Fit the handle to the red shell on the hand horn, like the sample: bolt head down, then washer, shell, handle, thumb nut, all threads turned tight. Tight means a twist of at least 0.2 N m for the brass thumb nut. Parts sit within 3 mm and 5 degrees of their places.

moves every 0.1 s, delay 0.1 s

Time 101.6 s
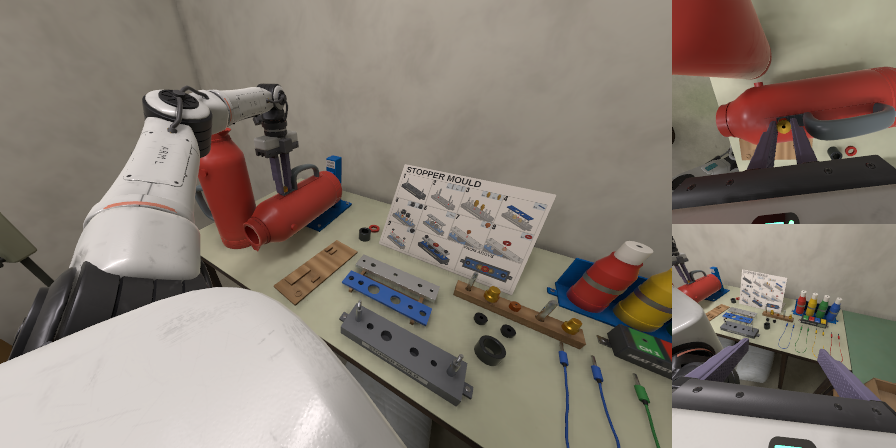C535 R570519179530553579592504462128e539554103 L458579419500600499571500570025e439515347 E554535

L500500502501554500500e499504501
L500500502501554500500
L500500502501554500500
L501500502501554499500
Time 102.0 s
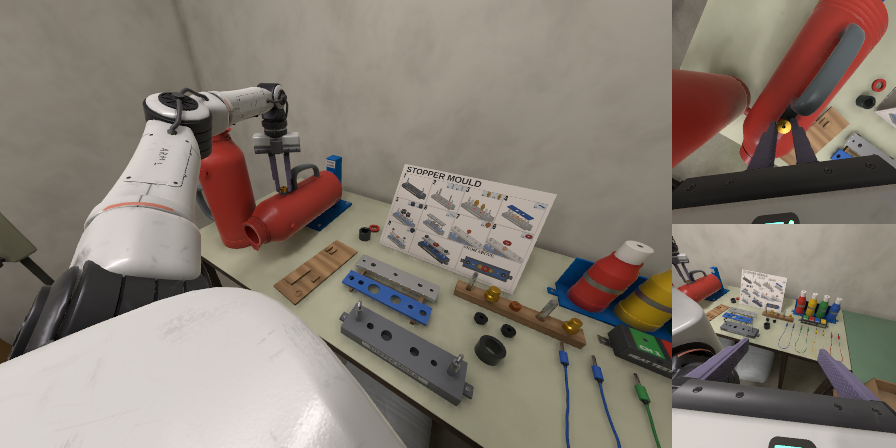C535 R570519179530553579592504462128e539554103 L458579419500600499600500495025e439516347 E554535

L501500502500554499500
L501500502500554499500
L501500501501553500500
L501500501501553499500e495504499
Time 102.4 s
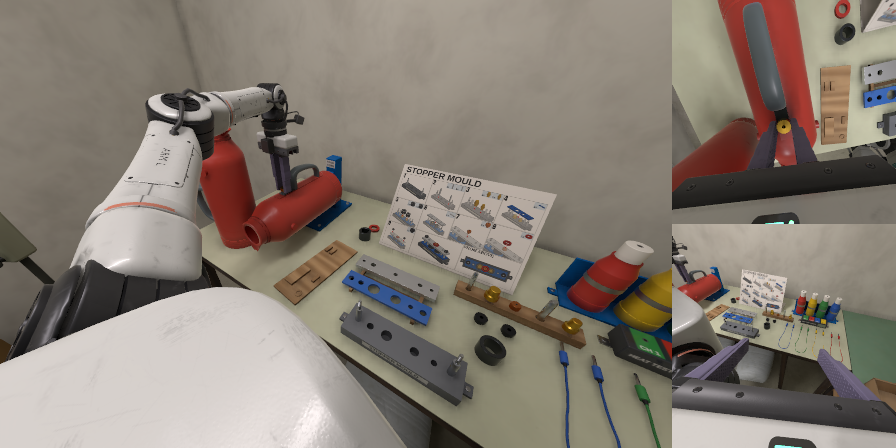C535 R570519179530553579592504462128e539554103 L458579419500600499572499431025e440516348 E554535

L501500501501554499500
L501500501500554499500
L502500501500554500500
L502500501501554500500
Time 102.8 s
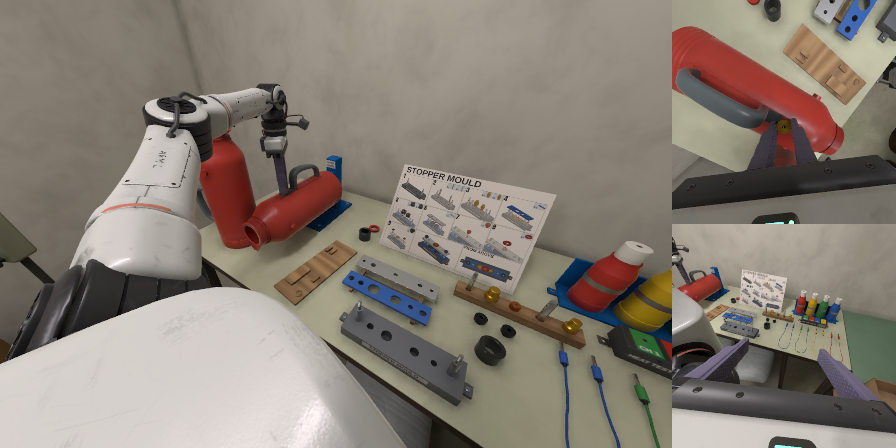C535 R570519179531553579592504462128e539554103 L458579420500600499488499401025e439517348 E554535

L501500501501554499500
L501500501500554499500
L501500501500554500500
L501500500501553500500e497504501
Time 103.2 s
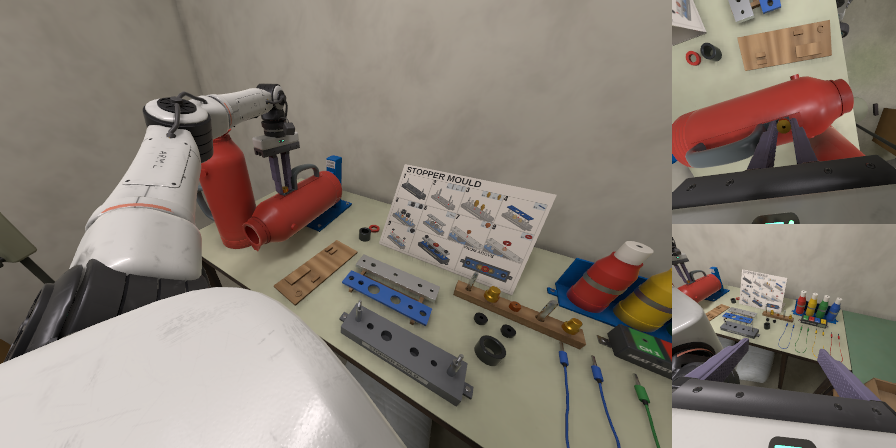C535 R570519179531553579592504462128e539554103 L458579420500600499425499433025e439517348 E554535

L501500500501552500500
L501500500500544499500
L501500501500532499500
L501500501500518500500
